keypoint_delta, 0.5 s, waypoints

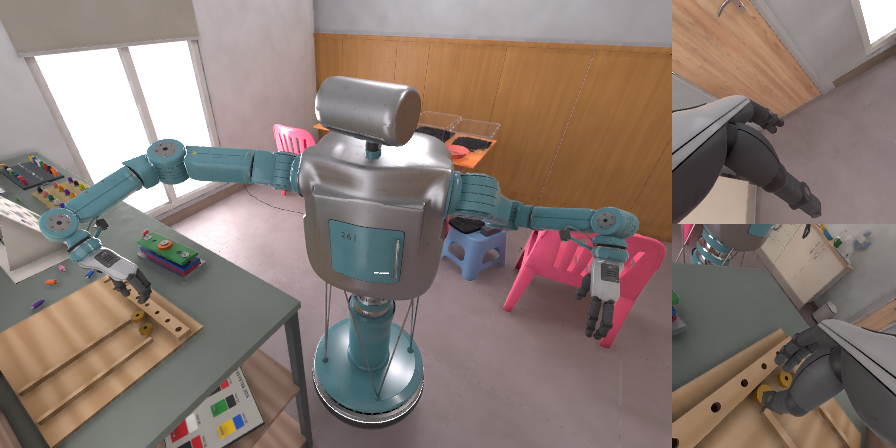R -507 594 584, 0 100 0, 95 0 -32, 38, tips 15 20 124, 24 73 125, 7 73 125. L 585 627 538, 0 100 0, 31 0 95, 96, tips 15 12 123, 21 -106 124, 4 -106 125. Base. Camera 676, -1 56 83, 100 1 0

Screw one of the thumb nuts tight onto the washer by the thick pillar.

R496525485508500523489501474t500500500i500501500m500500500 L500500500 B500500500
